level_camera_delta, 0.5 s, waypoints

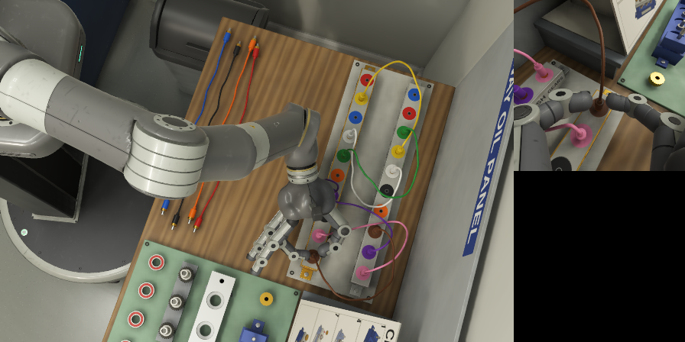R 121 1348 134, 16 56 -81, -98 0 -19, 15, tips 0 -21 158, 30 124 157, 0 18 160, -30 125 157. Base. Camera 1408, 0 97 23, 100 0 0

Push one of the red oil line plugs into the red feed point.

R491450545500500500509t500492501i500501500m500508500r500500500 B500500500
